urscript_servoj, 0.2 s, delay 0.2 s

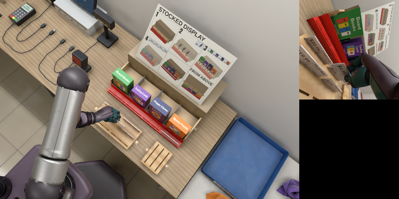R joints -25 73 13 115 63 -77 -41, 438 67 113, 19 -62 -76, 97 -1 25, 0, tips 15 39 124, 25 52 126, 6 54 125, -10 41 58, -21 40 52. Torso joints 925. Base. Camera 229 -214 1322, 31 17 -94, 61 -79 7
servoj([-0.4392, 1.2789, 0.2213, 2.0121, 1.1040, -1.3460, -0.7076])
rq_move(255)
set_thumb([0.015, 0.039, 0.124])
set_index([0.025, 0.052, 0.126])
set_middle([0.006, 0.054, 0.125])
set_ring([-0.010, 0.041, 0.058])
set_little([-0.021, 0.040, 0.052])
set_torso([0.925])
set_base([0.000, 0.000, 0.0000])

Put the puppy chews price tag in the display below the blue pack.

servoj([-0.2846, 1.2434, 0.0344, 1.9811, 0.8788, -1.2235, -0.7174])
set_thumb([0.016, 0.048, 0.121])
set_index([0.023, 0.047, 0.124])
set_middle([0.006, 0.049, 0.123])
set_ring([-0.010, 0.042, 0.056])
set_little([-0.021, 0.041, 0.052])
set_base([0.000, 0.000, 0.0002])
